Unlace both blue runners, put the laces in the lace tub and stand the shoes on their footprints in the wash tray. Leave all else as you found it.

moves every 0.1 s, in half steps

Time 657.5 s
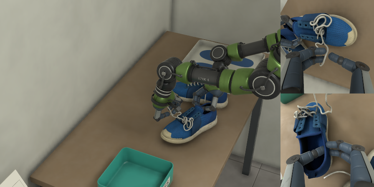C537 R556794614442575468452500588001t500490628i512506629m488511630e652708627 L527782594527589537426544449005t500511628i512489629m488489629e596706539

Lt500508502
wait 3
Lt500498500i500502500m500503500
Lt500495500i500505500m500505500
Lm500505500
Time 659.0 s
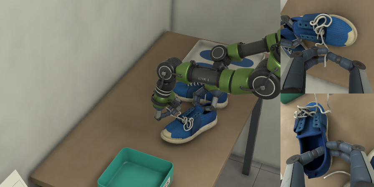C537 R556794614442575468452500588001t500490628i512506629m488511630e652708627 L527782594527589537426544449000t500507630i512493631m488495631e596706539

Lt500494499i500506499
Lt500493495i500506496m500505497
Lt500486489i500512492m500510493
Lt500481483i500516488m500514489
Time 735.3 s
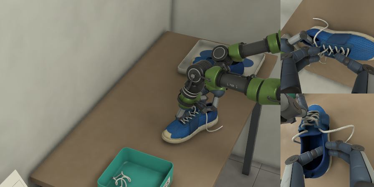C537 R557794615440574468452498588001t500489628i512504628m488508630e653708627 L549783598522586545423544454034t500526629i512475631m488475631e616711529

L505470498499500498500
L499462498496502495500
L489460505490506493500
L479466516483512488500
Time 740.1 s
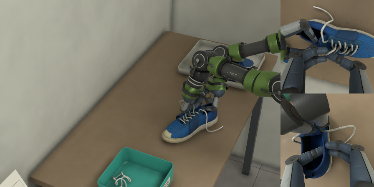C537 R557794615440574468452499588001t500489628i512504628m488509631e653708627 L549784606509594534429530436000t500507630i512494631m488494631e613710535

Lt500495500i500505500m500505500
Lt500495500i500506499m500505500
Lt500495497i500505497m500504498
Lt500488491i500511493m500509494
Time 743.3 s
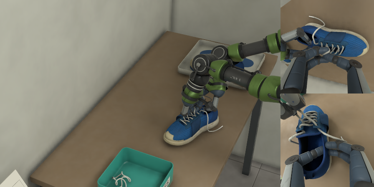C537 R557794614441574468451499587000t500489628i512504628m488508631e652708627 L548781596509594534429530436000t500499627i512496634m488500630e617711529

Lt500491492i500512491m500508494
L498494496t500506499i500497497m500494499
Lt500518501i500487497m500483501
L498494496500500500500t500522502i500483497m500479501
Lt500522503i500482496
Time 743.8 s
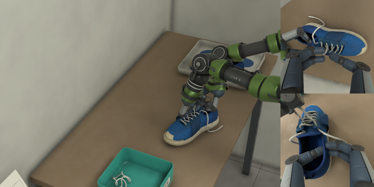C537 R557794614441574468451499587000t500489628i512504628m488508631e652708627 L547780595509594534429530436015t500516628i512484632m488485630e617711529

Lt500515502m500487501
Lt500507500i500493499
Lt500503500i500498500
Li500500501
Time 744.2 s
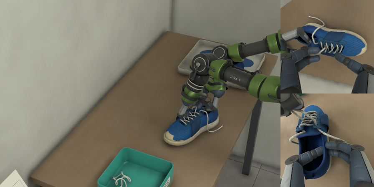C537 R557794614441574468451499587000t500489628i512504628m488508631e652708627 L547780595509594534429530436034t500526629i512474630m488476631e617711529

hold
L501500502
L504500505
L507492506
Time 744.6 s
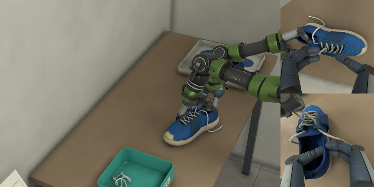C537 R557794614441574468451499587000t500489628i512504628m488508631e652708627 L547780595509594534429530436034t500526629i512475631m488476631e617711529

L509478505
L507466506498504496500
L499460507499508492500
L490466516497514484500
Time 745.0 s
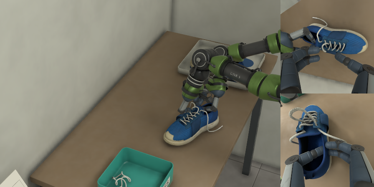C537 R557794614441574468451499587000t500489628i512504628m488508631e652708627 L548775596512593534428531438034t500526629i512475631m488475631e617711529

L480480524496520476500
L475490533495524469500
L471496537495528465500
L475496531496524471500
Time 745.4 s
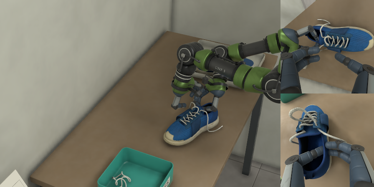C537 R557794614441574468451499587000t500489628i512504628m488508631e652708627 L545774601531591528427542446034t500526629i512475631m488475631e607708537

hold
L493498510
hold
L501498502
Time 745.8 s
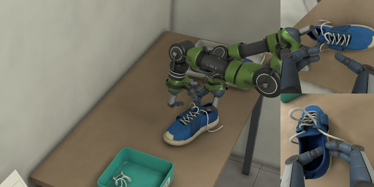C537 R557794614441574468451499587000t500489628i512504628m488508631e652708627 L543774603537589526427545449034t500526629i512475631m488475631e601706542

hold
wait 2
L501500502
L503500503
hold
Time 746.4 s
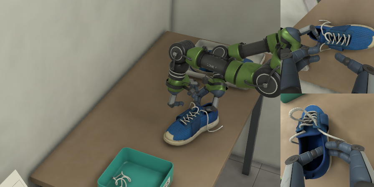C537 R557794614441574468451499587000t500489628i512504628m488508631e652708627 L543773603537589526427545449034t500526629i512475631m488475631e601706542

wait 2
L500500500
Lt500499500i500501500m500501500
L503506501494504496500t500491500i500505500m500505500
L507514501483508492500t500493501
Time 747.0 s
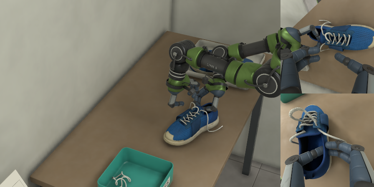C537 R557794614441574468451499587000t500489628i512504628m488508631e652708627 L543774603537589525427545449032t500525629i512476631m488476631e601706542

L511522504473514488500t500495500i500505500m500505500
L512526503466516487500t500496500i500505500m500505500
L513528505464518488500i500505500m500505500
L514528502466516489500t500497499i500502499m500502499
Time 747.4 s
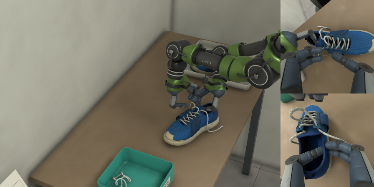C537 R557794614441574468451499587000t500489628i512504628m488508631e652708627 L545777603544589511426543448020t500519630i512481631m488482631e595702550

L516528502472514491500t500492496i500505497m500506497
L517530499480510494500t500499500i500502500m500501500
L519532498t500501501i500501501
L521534497495502498500
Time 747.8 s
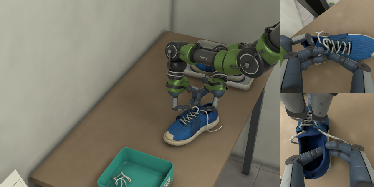C537 R557794614441574468451499587000t500489628i512504628m488508631e652708627 L548783603549587493424538448013t500515628i512485630m488485630e591698557

L516528497
hold
hold
L504504500
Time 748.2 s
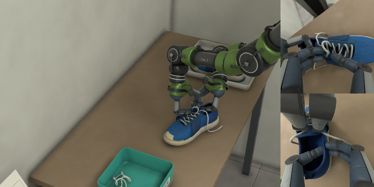C537 R557794614441574468451499587000t500489628i512504628m488508631e652708627 L549786602549587493424538448014t500516629i512484631m488485631e591698558

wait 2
Lt500496501i500505500m500505500
hold
Li500505500m500505500
Lt500501501i500505500m500505500
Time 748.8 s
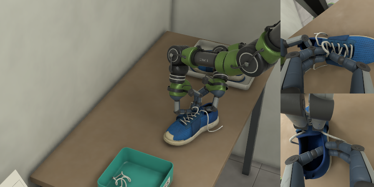C537 R557794614441574468451499587000t500489628i512504628m488508631e652708627 L549786602549587493424538448008t500513629i512489631m488488631e591698558

Li500505500m500506500
Li500505500m500506499
Lt500501500i500505500m500506499
Li500505500m500501499
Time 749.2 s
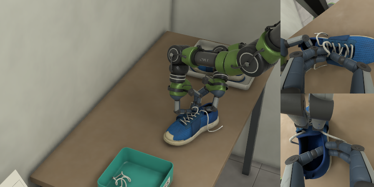C537 R557794614440574468452499587000t500489628i512504628m488508631e652708627 L550786602549587493424538448006t500515630i512494631m488491632e591698558

Li500505500
Lt500496498i500502498m500504497
Lt500490494i500506495m500509495
Lt500484490i500509492m500514492
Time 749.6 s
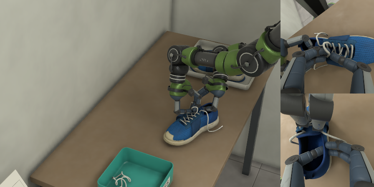C537 R557794614441574468452499587000t500489628i512504628m488508631e652708627 L550786602549587493424538448001t500513628i512498629m488491631e591698558

Lt500485490i500509493m500515491
Lt500490493i500508495m500515492
Lt500492496i500508496
hold
Li500508496
Lt500492495i500509495m500514492
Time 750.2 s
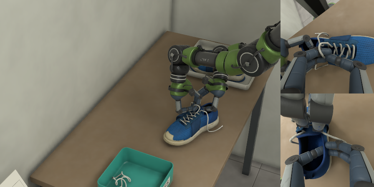C537 R557794614440574468452499588000t500489628i512504628m488508631e652708627 L550786603549587493424539448000t500504624i512502627m488494630e591698558

Li500509495
L496498495m500515492
L495494494
L494486492i500509495
L492478488t500491494m500515491
L493470484
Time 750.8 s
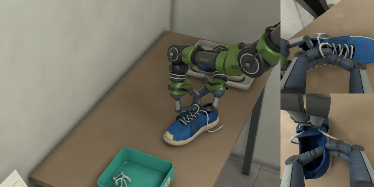C537 R557794614441574468452499588000t500489628i512504628m488508631e652708627 L549784602549587493424538448000t500505625i512502628m488497630e591699557

L493464479i500510494
L495458469
L497456460t500490494m500513492
L504458446
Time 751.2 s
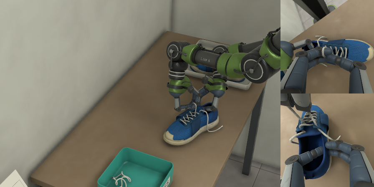C537 R557794614441574468452499587000t500489628i512504628m488508631e652708627 L548779597549587493424538448000t500505625i512503629m488497630e594701552

L509460441
L509470452
Lt500489493
hold
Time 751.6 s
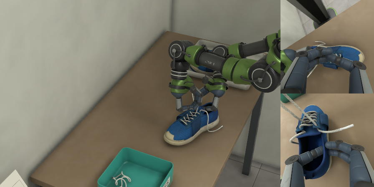C537 R557794614441574468451499587000t500489628i512504628m488508631e652708627 L550774590549587493424538448000t500505626i512504629m488498631e599705546

hold
L500500500m500513491
hold
hold
hold
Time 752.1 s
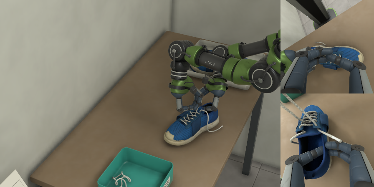C537 R557794615441574468451499587000t500489628i512504628m488508631e653708627 L550774590549587493424538448000t500505626i512504629m488498631e599705546

L500500500t500491493i500507494m500511492
L501502502t500500498i500495498m500500496
L502504505t500514502i500479502m500489499
L504502509t500520504i500474503m500477501
L501486513t500522505i500479502m500477501
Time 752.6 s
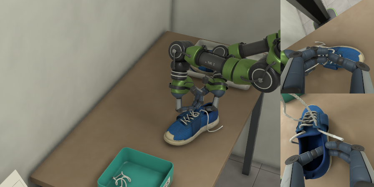C537 R557794615441574468451499587000t500489628i512504628m488508631e652708627 L550774590549587493424538448000t500510626i512494629m488493629e598705546

L498472516503498501500t500513503i500486501m500485501
L490468522510496502500t500505501
L485476529518492505500
L479494536527486507500
